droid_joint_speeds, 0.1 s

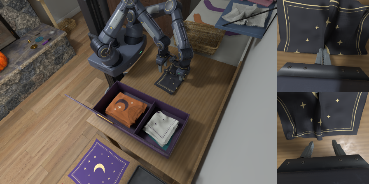R joints -69 69 -59 103 49 51 -6, 418 -2 52, 0 0 -100, -4 -100 0, 59. L joints -10 69 22 64 -44 64 -137, 569 -9 25, -1 0 -100, 3 100 0, 2. Torso joints 484. Base. Camera 807 -731 936, -39 42 -82, 82 56 -10

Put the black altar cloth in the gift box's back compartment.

[0.06, 0.05, -0.02, -0.13, -0.02, 0.08, 0.11, 0.46, 0.00, 0.00, 0.00, 0.00, 0.00, 0.00, 0.00, 0.98, 0.000, 0.000, 0.000, 0.00]
